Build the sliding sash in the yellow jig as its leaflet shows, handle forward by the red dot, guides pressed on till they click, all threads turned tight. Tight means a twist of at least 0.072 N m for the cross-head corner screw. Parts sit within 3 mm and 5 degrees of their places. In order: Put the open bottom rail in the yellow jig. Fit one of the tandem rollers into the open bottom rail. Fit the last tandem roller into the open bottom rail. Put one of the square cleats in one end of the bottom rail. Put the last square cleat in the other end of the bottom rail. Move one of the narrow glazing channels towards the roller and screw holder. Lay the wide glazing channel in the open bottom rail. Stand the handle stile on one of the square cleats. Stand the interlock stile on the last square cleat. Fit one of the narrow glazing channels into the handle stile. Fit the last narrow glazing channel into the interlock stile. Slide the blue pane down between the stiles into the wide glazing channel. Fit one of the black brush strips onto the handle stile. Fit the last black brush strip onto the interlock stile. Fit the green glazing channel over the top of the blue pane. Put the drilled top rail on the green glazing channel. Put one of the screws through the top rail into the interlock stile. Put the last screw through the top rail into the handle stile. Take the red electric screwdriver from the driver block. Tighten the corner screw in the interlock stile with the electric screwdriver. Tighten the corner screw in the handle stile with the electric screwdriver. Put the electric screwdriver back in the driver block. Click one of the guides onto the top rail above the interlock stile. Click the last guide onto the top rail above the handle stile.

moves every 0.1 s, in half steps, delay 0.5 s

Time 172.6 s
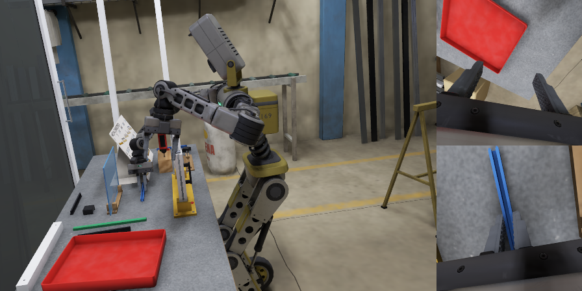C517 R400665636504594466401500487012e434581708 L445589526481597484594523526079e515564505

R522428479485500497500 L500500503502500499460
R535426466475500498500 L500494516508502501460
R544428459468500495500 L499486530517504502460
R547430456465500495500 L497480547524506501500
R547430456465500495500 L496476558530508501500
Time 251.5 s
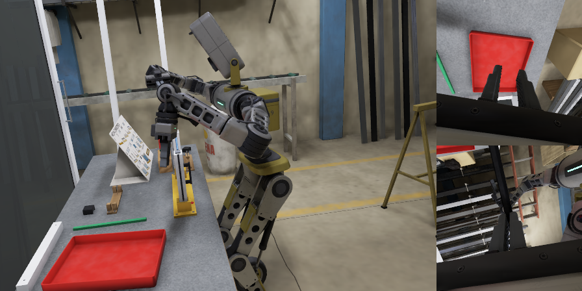C517 R436553660527526407596500528004e470566756 L446589512483597481491480402024e514574506

R500500497
L502500499
hold
hold
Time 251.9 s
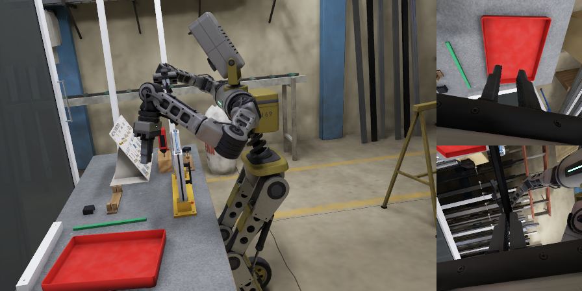C517 R438553669517526405598500518004e483566761 L433589522481597483481480404024e500574508

hold
R505514512500502500500 L501500520500492497500e493484501
R508530519500506500500 L502498543499482493500e481464502
R508536519e529500507 L502494563498474488500e469448510
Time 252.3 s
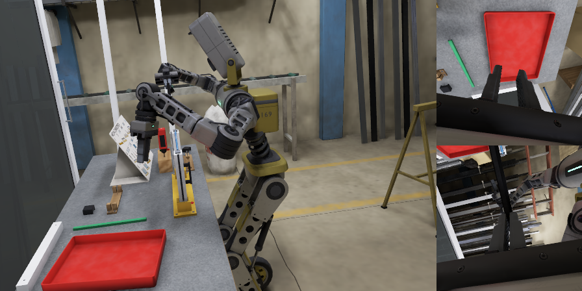C517 R439553670516526405599500516004e484566761 L432589522481597484480480404024e499574508

R505532512 L504496571500468487500e457442517
R501520504 L504496574500464484500e454440523
R501506502501502502500 L507496577500464484500e449442529
L507494577499464486500e451448532
